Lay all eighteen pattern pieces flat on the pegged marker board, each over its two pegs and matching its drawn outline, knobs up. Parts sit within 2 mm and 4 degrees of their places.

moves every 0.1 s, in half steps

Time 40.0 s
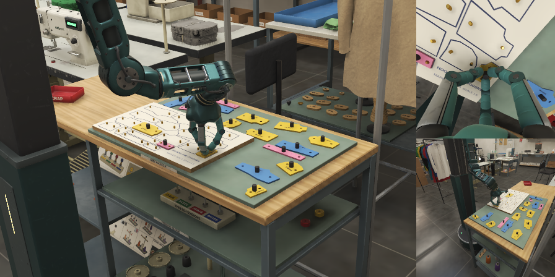C525 R489664604501600508575504434012t500485653i511507652m487508652e444593559

Ri504502501
R500496500i504502501m497502500
R500490500t500497499i506504501m496503500
R500484500t500496500
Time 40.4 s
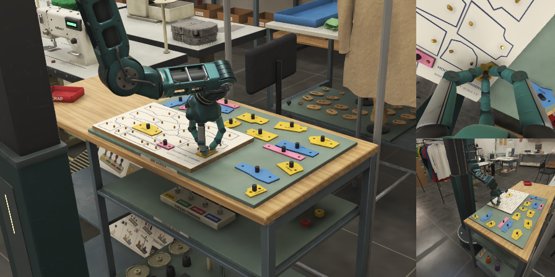C525 R489663604501600508575504434020t500483652i515509652m483510652e444593559

R501480498m499500501
R509480492498498499500i501500500
R521482484497496497500t500499500
R549486463492490494500
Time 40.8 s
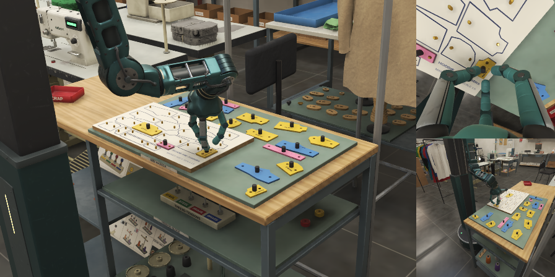C525 R491659602502600507576503435025t500480653i518510652m482510653e444593559

R575490443488482490500
R587494432485480487500
R588498430485480487500
R581500435485480490500
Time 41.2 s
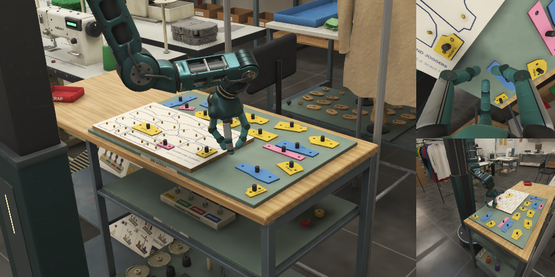C525 R509658588510599499584491447025t500480652i518510652m482510653e455590560

R571502444486482491500
R553506459489486491500
R537508471492492494500
R521506484495496496500
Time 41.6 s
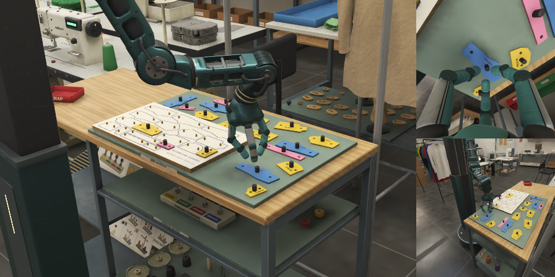C525 R521659578516598493588482457025t500480652i518510652m482510653e464587560

R511502493
R501502498
R500500500498500499500
hold
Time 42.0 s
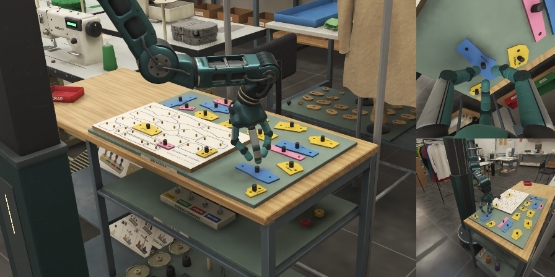C525 R522659577517598492589481458025t500480652i518510652m482510653e465587560

hold
R500506500
R500514500
R500522500
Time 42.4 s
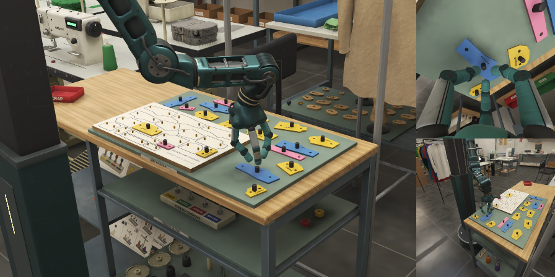C525 R522661577517598492589481458025t500480652i518510652m482510653e465586560

R500526500t500503500i498499500m503498500
R500526500t500505500i496498500m505497500
R500522500t500505500
R500516500t500505500i496498500m505497500
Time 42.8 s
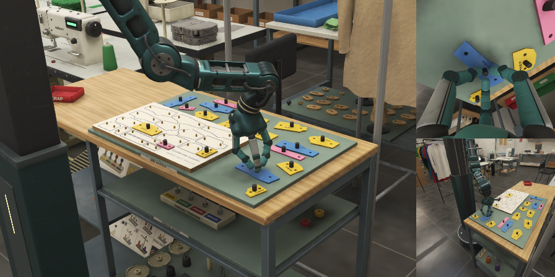C525 R522666577517598492589481458017t500484652i515509652m486508653e467586561

R500510500t500505500i496498500m505497500
Rt500505500i496498500m505497500
R500502500t500499500i496498500m501499499
Ri498499500
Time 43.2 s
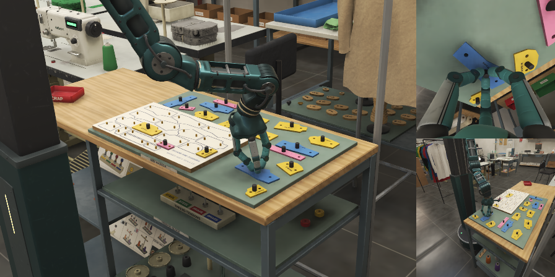C525 R522667577518598492589481458009t500488653i512507653m489507654e467585561

Rt500506497i494496496m509495495
Rt500512495i488493492m516491491
R500496500t500515493i483490489m520488488
R500488500t500510495i488493493m514492492
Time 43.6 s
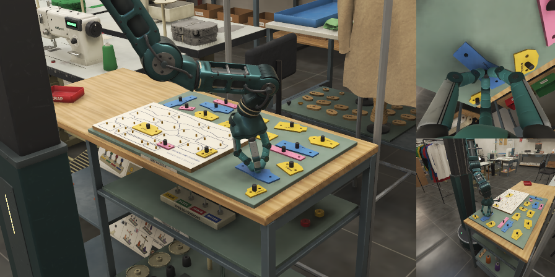C525 R522667577517598492589481458007t500489652i511506652m490506652e467585561

R500480500
R500474500500498500500
R497468503500494500500
R492464512501488498500
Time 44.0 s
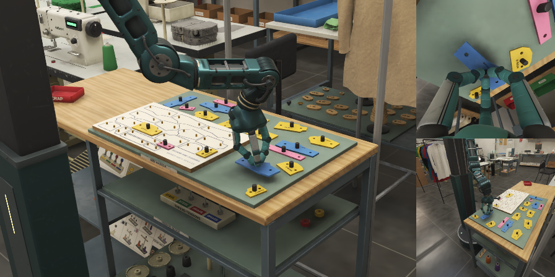C525 R522662578518598492589481459007t500489652i511506652m490506652e465586560

R477460536503466487500
R462460560504442474500
R451464576504424467500t500510495i487492492
R447468581502414467500t500512494i486491491m515491491
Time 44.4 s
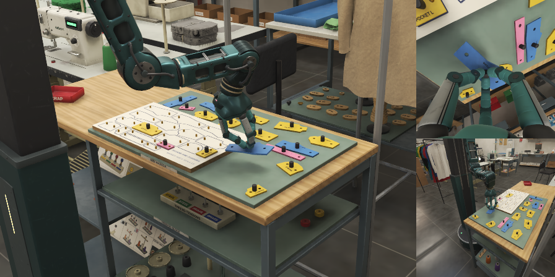C525 R516653589534594505594466495007t500489652i511506652m490506653e452591561

R449470582499408470500t500513493i484490490m517490489
R453470581495406475500t500514493i483490489m518489489
R456472580492406478500
R457472579490406481500
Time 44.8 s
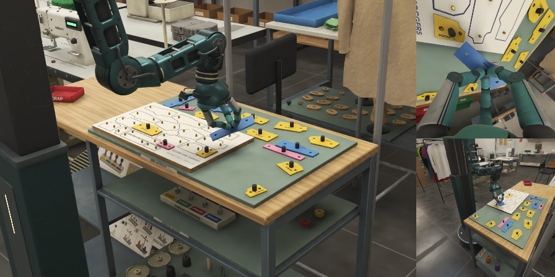C525 R505646608540587529567450555006t500489652i511506652m490506653e442593561

R456472580486406483500
R454470582482406484500
R456470583478406486500
R456470586476406488500
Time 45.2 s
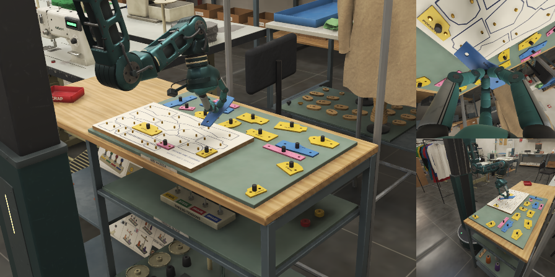C525 R495640625525588541509456589006t500489652i511506652m490506653e442592567

R453470589474406494500
R451468592470408498500
R450464596465412504500
R449464598461416509500
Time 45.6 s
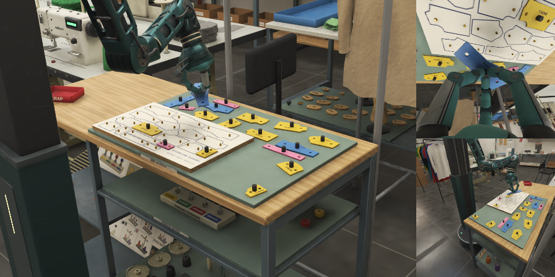C525 R485633645502596529447476581006t500489652i511506652m490506653e446586584

R455468587468428510500
R462476570477440509500
R471482549488454505500
R480484536497464503500
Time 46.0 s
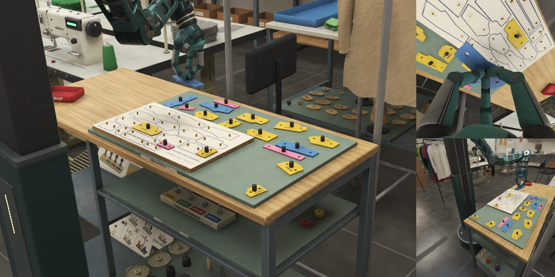C525 R476628660487599507416485553006t500489652i511506652m490506653e448575603

R489490519502476501500
R495496509503488500500
R497500503
hold
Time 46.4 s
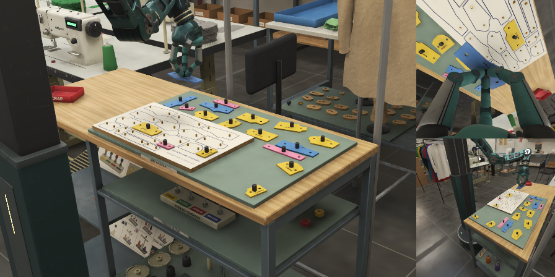C525 R474627663486599507411485543006t500489652i511506652m490506653e447574604

hold
hold
R501500498
R501506498e502506501
R500520500e500518503
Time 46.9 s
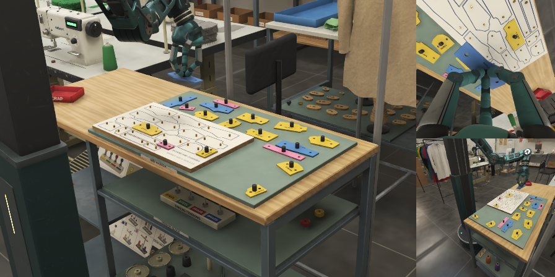C525 R474627663486599507411485543006t500489652i511506652m490506653e447575604

R500534500e500532503
R500546500e500538503
R500548500e502540501
R500542500e500538503
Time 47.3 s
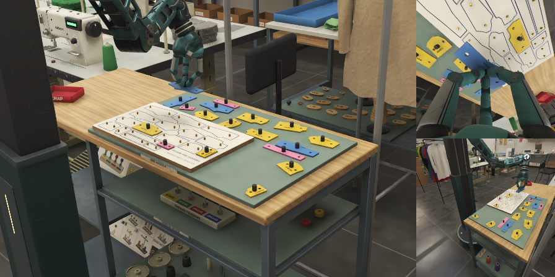C525 R474637663486599507411485543006t500489652i511506652m490506653e447582604

R500538500e500538503
R500538500e500538503
R500538500e502540501
R500538500e502540501
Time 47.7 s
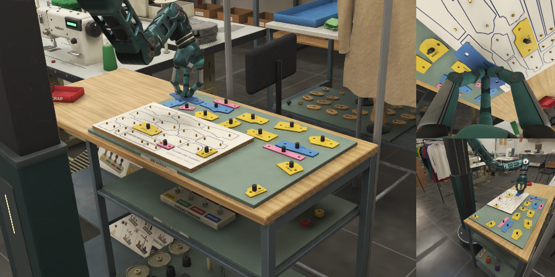C525 R474645663486599507411485543006t500489652i511506652m490506653e447591604

R500536500e502540501
R501538498e502540501
R501538498e502540501
R500538500e500538503
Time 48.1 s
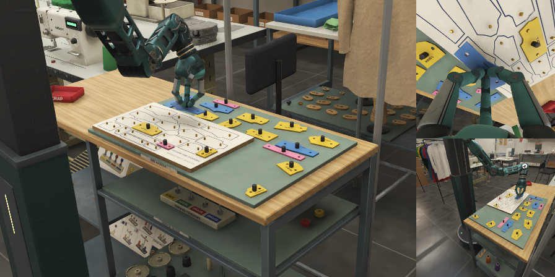C525 R474654663486599507411485543006t500489652i511506652m490506653e447600604

R500532500i484489489m517489489e500538503
R500520500e500532503
hold
Ri484489489m517489489
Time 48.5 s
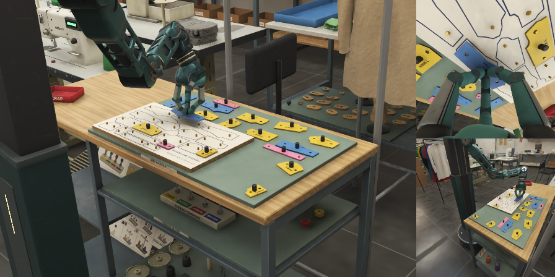C525 R474658663486599507411485543006t500489652i511506652m490506653e447606604

Ri484489489m517489489
Ri484489489m517489489
Ri484489489m517489489
R500502500i484489489m517489489
R498506499501498496500i484489489m517489489
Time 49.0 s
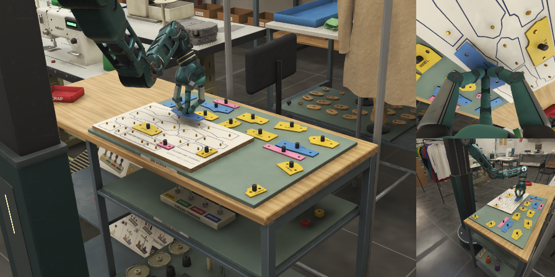C525 R474658663486599507411485543006t500489652i511506652m490506653e447606604

R498512499504498493500i484489489m517489489
R498516499i484489489m517489489
R501516498i484489489m517489489
R501516498501500498500i484489489m517489489
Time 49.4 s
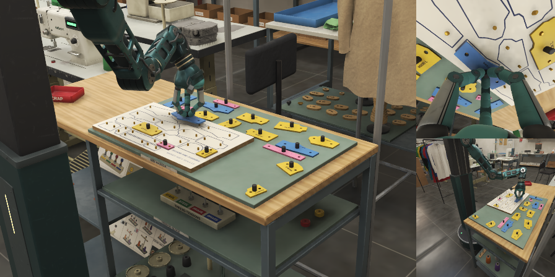C525 R474661663489599508410487542006t500489652i511506652m490506653e446607603

R500516500t500508496i491494494m510493494
R500512500t500501500i499499500m501499500
R500508500t500499500i501500500m499500500
Rt500499500i501501500m499501500
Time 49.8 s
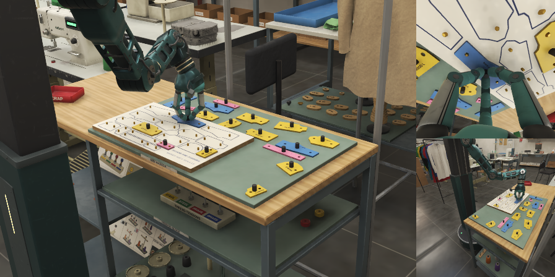C525 R474664663490599509410487542009t500488653i512507652m489506654e445608602

Rt500498499i501501499m499501499
Rt500497499i502501499m498501499
Rt500496500i503502500m497502500
Rt500496500i502501500m498501500
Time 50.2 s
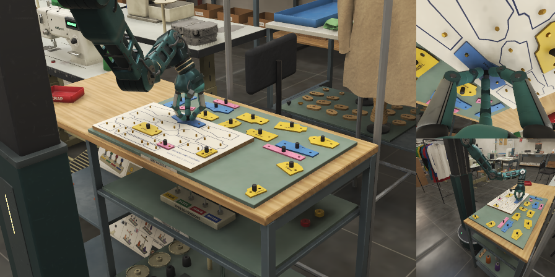C525 R474664663490599509410487542014t500486651i514508652m487508653e445608602

R500498500t500496501i500500501
R500494500i499499500
R500488500t500494501i502501500m496502500
R500480500t500497500
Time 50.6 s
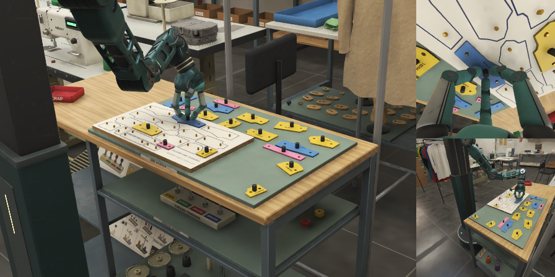C525 R474663663490599509410487542019t500481652i515508652m485509653e445608602

R506478500500504500500
R518478497501512498500i502501501
R545482496505528494500
R583488492509554489500
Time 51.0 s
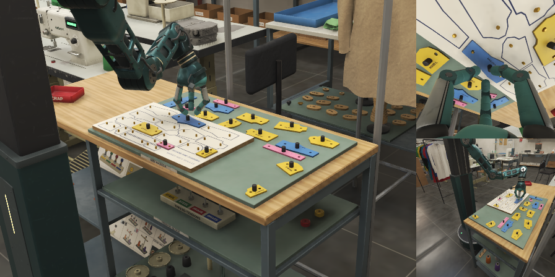C525 R479658663493599512415488551024t500480652i517510653m482510653e447607603

R607496488513570488500
R610500488513570488500
R593504489510560488500
R568508494508546491500
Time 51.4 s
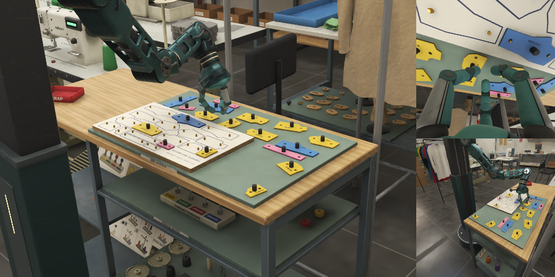C525 R501658660510598520448488584024t500480652i518510653m482510653e457602605

R545508496505530494500
R523506498503516497500
R508502499501506498500
hold
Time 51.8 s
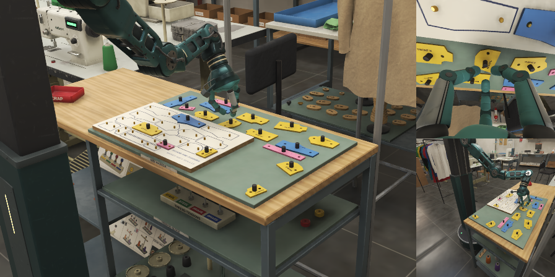C525 R508659660515597520461487591024t500480652i518510653m482510653e460599606

R500500500
hold
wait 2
R500506500
R500514500
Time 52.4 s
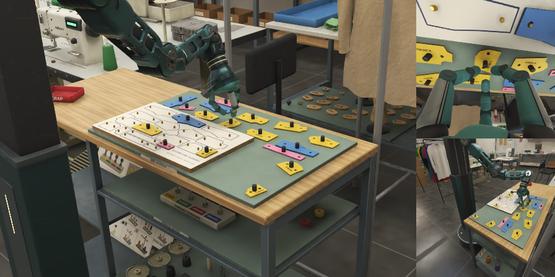C525 R508660660516597520460487591024t500480652i518510653m482510653e460599606

R500520500
R500524500t500502501i497498500m503498500
R500526500t500504501i495497500m505497500
R500524500t500505500i495497500m505497500
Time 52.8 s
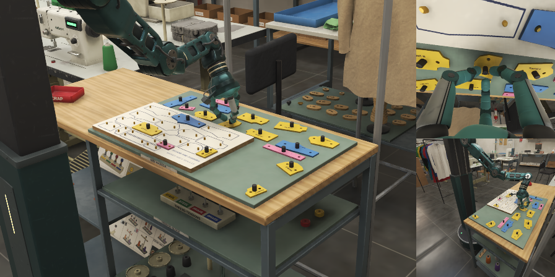C525 R508665660516597520460487591018t500482653i514508653m485508653e460599607

R500518500t500506499i495497499m505497499
R500510500t500506500i495497500m505497500
Rt500505500i495497500m505497500
Rt500502499i497498498m503498498
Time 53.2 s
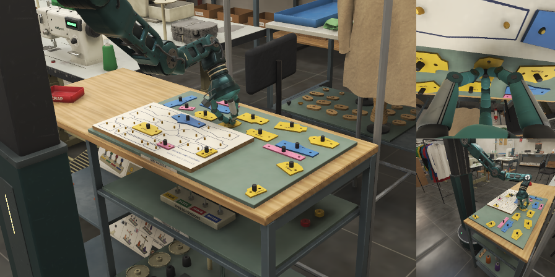C525 R508667660516597520460487591009t500487653i511506654m489507654e461598607

R500504500t500507495i490494493m510494493
Rt500512493i484491489m516491489
Rt500513493i483490489m518490489
R500496500t500508496i489493493m512493493
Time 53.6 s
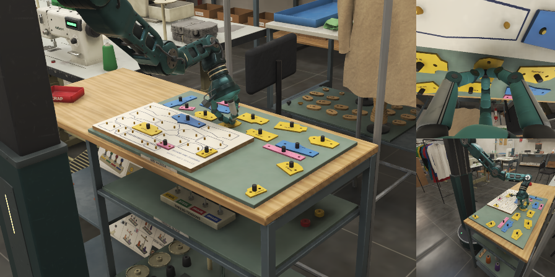C525 R508667660516597520460487591007t500488652i510506652m490506652e461598607

R500488500
R500480500
R498474499
R498470496500498500500
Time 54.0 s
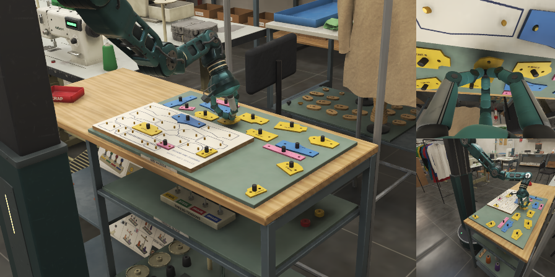C525 R508663660516597520460487591007t500488652i510506652m490506652e460599606

R496470492500492500500
R487466476500474500500
R474462457498454499500
R464464438497436500500t500509496i488493493
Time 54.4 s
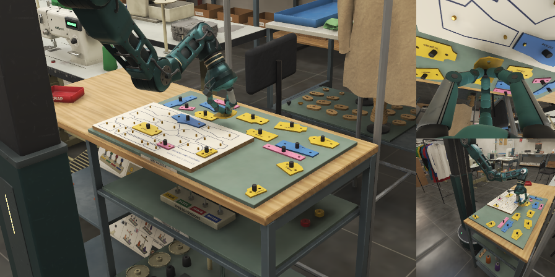C525 R504655653510597523439488579007t500488652i510506652m490506652e456607599

R456466426497422500500t500510494i486492491m514492491
R450468416496414499500t500512494i484491490m516491490
R447466414496408499500t500513493i484490489
R447466414497406500500
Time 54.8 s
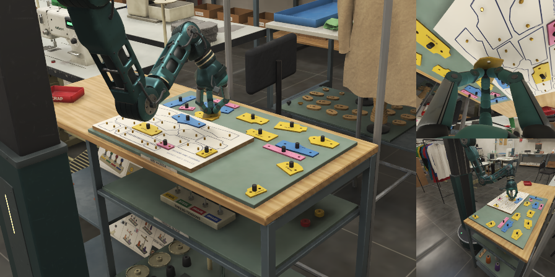C525 R492648636495597523404489527007t500488651i510506652m490506652e448619580

R447466414497406500500
R451466419497412500500
R456470426497420500500
R465478442497436500500
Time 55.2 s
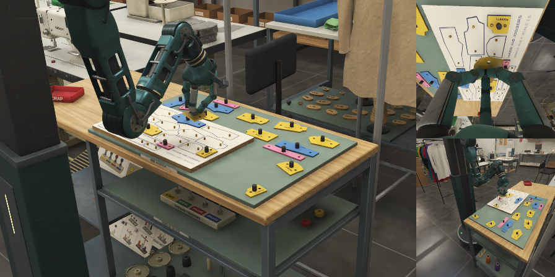C525 R482641619484598514406490466007t500488651i510506652m490506652e442623566

R474484460498454499500
R485490477498472499500t500510495i487492492m513492492
R493496489499488502500t500508496i489493493m511493493
R498500496499496502500
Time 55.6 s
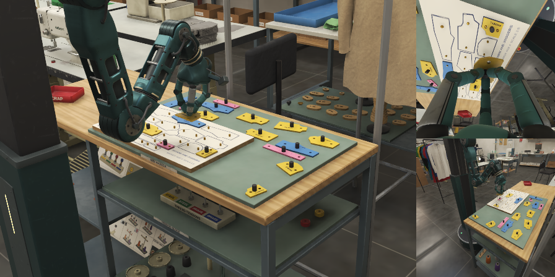C525 R479639614482598511414490450007t500488652i510506652m490506652e440624562

hold
hold
hold
R500508500e502510501
R500524500e502526501
